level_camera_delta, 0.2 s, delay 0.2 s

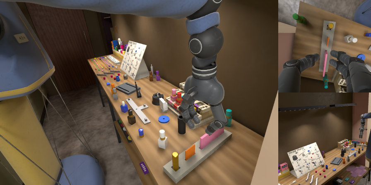R 156 345 408, 3 100 7, -60 -4 80, 32, tips 0 -28 177, 15 27 178, -15 26 178. Base. Camera 1323, -6 45 89, 99 13 0

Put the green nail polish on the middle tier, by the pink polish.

R478501372493493502499t500500500i500500500m500500500 B500500500
